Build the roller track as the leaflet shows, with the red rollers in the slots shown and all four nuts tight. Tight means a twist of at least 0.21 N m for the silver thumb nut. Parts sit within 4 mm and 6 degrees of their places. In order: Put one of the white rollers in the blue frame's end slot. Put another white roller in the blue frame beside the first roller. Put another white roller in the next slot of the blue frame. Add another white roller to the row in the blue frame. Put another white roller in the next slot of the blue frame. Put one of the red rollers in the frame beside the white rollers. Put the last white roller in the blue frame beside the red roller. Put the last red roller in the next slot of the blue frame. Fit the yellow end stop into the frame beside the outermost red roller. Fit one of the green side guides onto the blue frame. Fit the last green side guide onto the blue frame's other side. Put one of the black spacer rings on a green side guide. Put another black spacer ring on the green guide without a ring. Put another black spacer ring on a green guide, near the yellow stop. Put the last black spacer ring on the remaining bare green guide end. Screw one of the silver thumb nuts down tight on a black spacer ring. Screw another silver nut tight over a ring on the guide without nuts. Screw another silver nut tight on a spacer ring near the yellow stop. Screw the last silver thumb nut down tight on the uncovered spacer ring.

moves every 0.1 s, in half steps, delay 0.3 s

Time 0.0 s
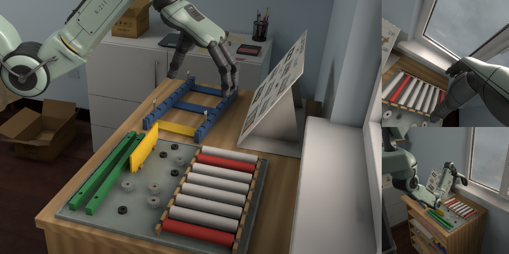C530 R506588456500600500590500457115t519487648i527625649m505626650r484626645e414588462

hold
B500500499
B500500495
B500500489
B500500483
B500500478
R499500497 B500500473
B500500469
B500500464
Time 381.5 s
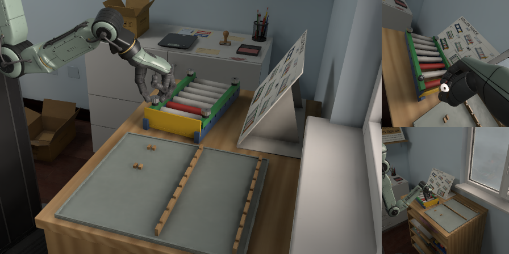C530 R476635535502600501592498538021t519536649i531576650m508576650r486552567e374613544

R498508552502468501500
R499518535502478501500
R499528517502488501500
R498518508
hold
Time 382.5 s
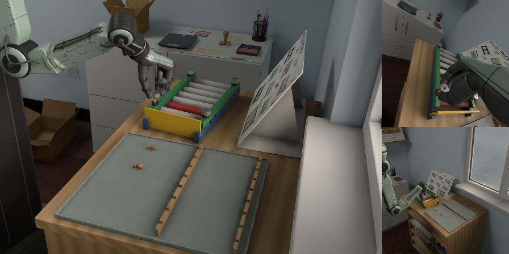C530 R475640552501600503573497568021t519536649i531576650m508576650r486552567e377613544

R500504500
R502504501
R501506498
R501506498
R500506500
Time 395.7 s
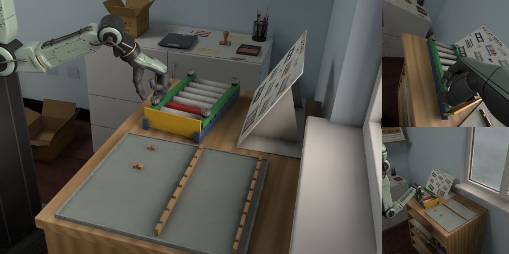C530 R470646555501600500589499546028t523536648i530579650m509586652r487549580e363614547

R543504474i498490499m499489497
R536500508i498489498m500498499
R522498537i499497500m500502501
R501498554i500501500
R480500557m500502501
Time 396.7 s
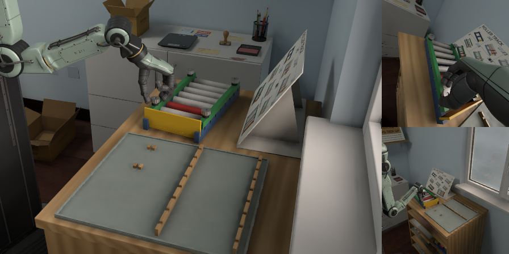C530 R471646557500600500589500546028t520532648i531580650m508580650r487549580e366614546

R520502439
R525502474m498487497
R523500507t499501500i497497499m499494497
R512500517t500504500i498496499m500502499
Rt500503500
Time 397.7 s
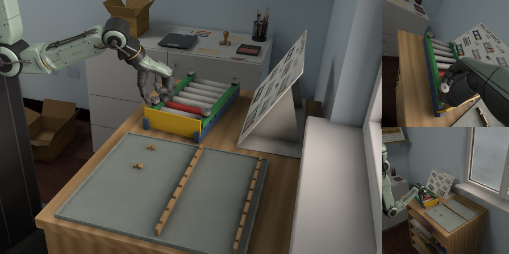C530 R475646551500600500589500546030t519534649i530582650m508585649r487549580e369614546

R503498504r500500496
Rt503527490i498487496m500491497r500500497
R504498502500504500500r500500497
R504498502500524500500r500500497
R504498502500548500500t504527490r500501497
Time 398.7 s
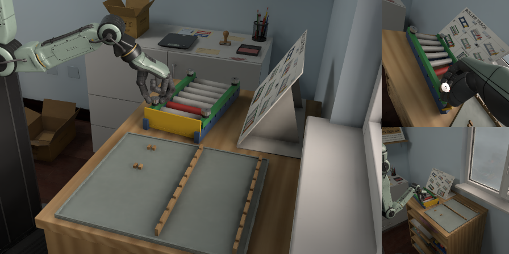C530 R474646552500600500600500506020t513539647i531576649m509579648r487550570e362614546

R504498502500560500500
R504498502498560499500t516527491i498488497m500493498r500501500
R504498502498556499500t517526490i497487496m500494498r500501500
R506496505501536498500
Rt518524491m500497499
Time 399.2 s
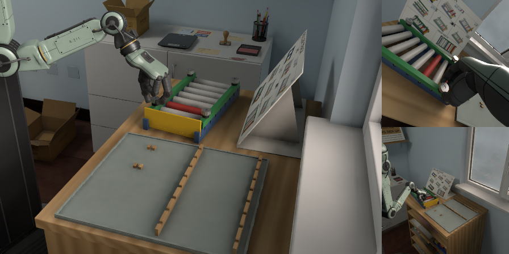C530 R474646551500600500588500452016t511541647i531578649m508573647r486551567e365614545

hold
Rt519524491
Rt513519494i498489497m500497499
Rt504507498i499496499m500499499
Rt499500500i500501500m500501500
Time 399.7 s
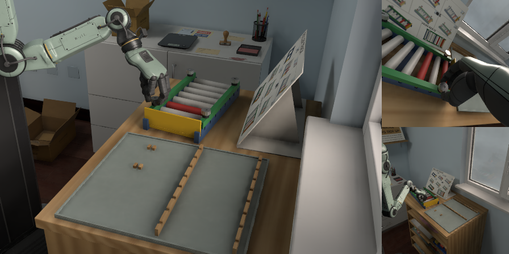C530 R474646551500600500579500439017t513540647i531578649m508574647r486552567e367614546

R506498505
Rt501500500i500501500m500501500
Rt502500500i500502500m500501500
R502500501t503499500i500503500m500503500
Rt503498500i500503500m500503500
Rt503498499i500501500m500503500
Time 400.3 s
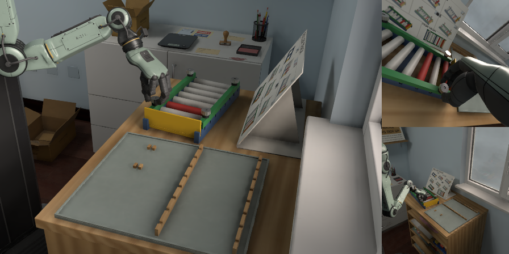C530 R474646552500600500579500439022t510537647i531580649m508577647r486552567e368614546

Ri500499500m500501500
R500496500t502498499i500499500r500500501
R500480500t505491501i500504500m500505501r500498505
R500462500t506487502i500509501m500510502r501497508
R500442500499500502500t504487502i500512501m500513502r501497508
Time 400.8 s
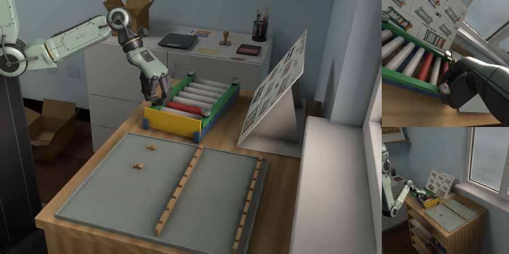C530 R475646552500600500579500439028t513534647i531581649m508580647r486552567e368614546

R500426500t502490501i500510500m500511501r500499506
R500420500r500500504
R500422500
R500438500
R503460499r500500501
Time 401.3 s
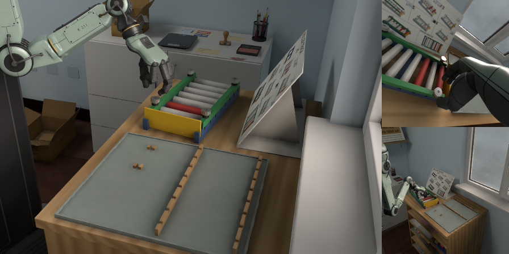C530 R474629552500600500579500439058t519518649i531595650m508595650r487548578e375613548

R501480498
R500494500
hold
hold
hold
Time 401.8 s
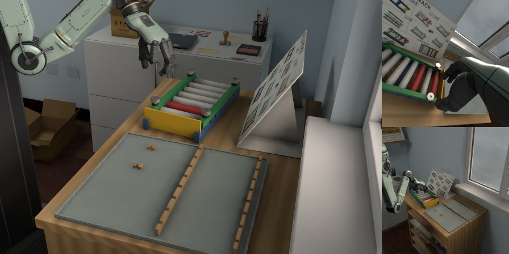C530 R475619551500600500579500439060t519516649i531596650m508596650r487549580e381613549

hold
hold
hold
hold
hold
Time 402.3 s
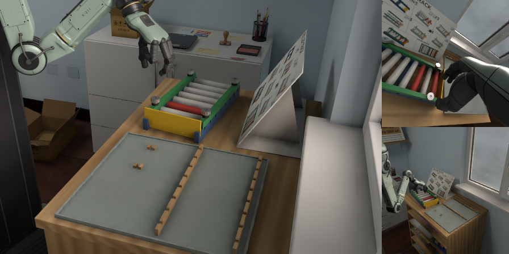C530 R475619552500600500579500439060t519516649i531596650m508596650r487549580e381613549

hold
hold
hold
hold
hold
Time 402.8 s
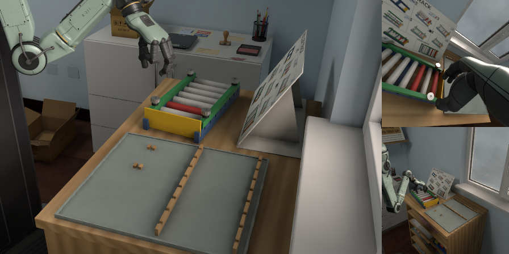C530 R475619552500600500579500439060t519516649i531596650m508596650r487549580e381613549

done
